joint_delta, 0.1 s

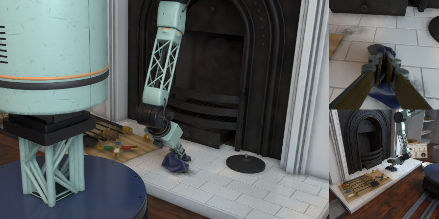R joints -6 108 95 0 -69 -171, 732 73 107, 72 8 -69, 0 -99 -11, 9. Torso joints 9. Base. Camera -618 -772 794, 79 54 -30, 57 -82 3

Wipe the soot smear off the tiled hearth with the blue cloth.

R501511480499513502497
